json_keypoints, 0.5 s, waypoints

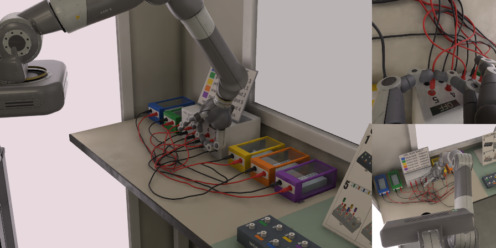R 588 206 846, -27 31 -91, -44 80 41, 0, tips 0 -13 158, 30 95 176, 0 8 160, -30 94 176. Base. Camera 293 -1493 1590, 13 92 -36, 99 -14 -1
{"arm": {"points": [621.2, 168.4, 955.4, 592.8, 197.9, 842.1, 583.9, 213.8, 850.3], "thumb": [0.0, -13.1, 157.7], "index": [30.3, 94.6, 175.9], "middle": [0.0, 8.1, 159.9], "ring": [-30.3, 94.2, 176.4]}, "base": [0.0, 0.0, 0.000]}

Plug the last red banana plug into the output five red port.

{"arm": {"points": [619.3, 168.0, 958.9, 596.4, 200.5, 845.2, 587.4, 216.4, 853.4], "thumb": [0.0, -7.5, 154.5], "index": [30.3, 95.4, 175.8], "middle": [0.0, -1.7, 154.0], "ring": [-30.3, 94.1, 176.4]}}
